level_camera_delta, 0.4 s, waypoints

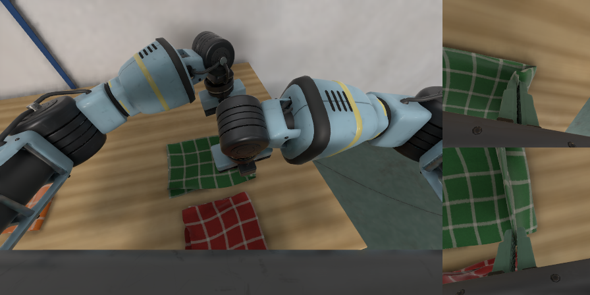R 50 402 229, 10 96 25, 95 -16 25, 5. L 22 402 364, 19 98 -5, 95 -17 27, 2. Base. Head 0 55. Camera 1275, 0 82 57, 100 0 0

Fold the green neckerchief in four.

R500500499500500500501 L500500501500500500498 B485562500
